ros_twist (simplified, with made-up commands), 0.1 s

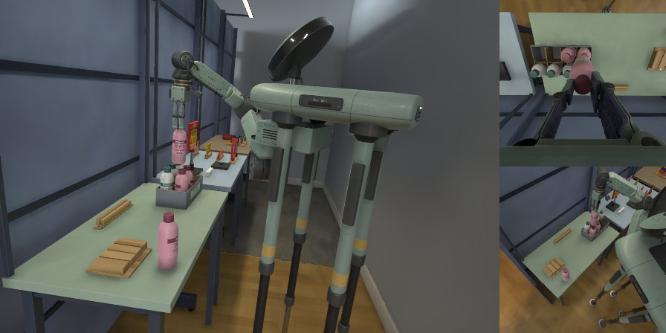R 595 86 355, 0 1 -100, -46 89 0, 28. Base. Camera -289 957 517, 51 -83 -25, -84 -54 9

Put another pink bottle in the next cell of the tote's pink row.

twist: {linear: {x: 0.079, y: -0.223, z: 0.020}, angular: {x: 0.00, y: 0.00, z: 0.00}}
gripper: {position: 0.022}
cmd_vel: {linear: {x: 0.000, y: 0.000}, angular: {z: 0.00}}
